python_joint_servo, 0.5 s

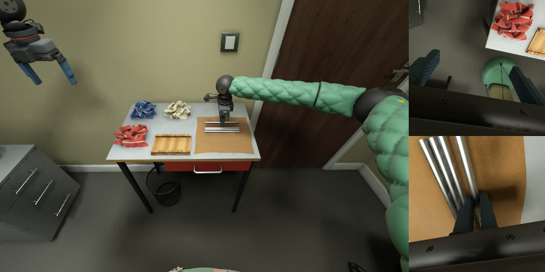R joints 80 34 -93 95 80 -82 -28, 806 -92 834, 0 0 -100, 100 0 0, 11. L joints 114 75 -102 110 99 -98 35, 667 505 1138, 0 0 -100, 0 -100 0, 110. Torso joints 658. Base. Head 0 46. Camera 144 4 1418, 69 0 -72, 0 -100 0
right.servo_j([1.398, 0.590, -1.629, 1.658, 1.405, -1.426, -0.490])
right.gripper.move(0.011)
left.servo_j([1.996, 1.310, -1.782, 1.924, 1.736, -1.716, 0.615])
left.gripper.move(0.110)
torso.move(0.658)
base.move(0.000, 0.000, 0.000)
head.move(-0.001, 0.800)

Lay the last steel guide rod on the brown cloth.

right.servo_j([1.402, 0.608, -1.641, 1.710, 1.401, -1.423, -0.463])
right.gripper.move(0.000)
left.servo_j([1.995, 1.311, -1.783, 1.926, 1.735, -1.714, 0.615])
torso.move(0.659)
